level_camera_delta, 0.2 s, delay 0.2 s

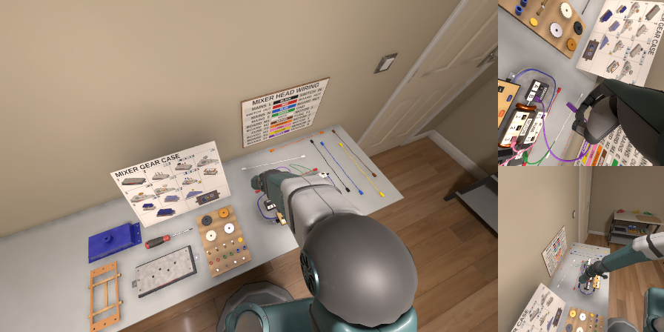R 84 702 360, 54 72 44, -84 47 27, 0, tips 18 40 107, 19 51 108, 7 45 62. Base. Head 82 58. Camera 931, 0 85 53, 100 0 0

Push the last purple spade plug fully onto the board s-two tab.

R473518582481502499500t505527477i507476477m500500499
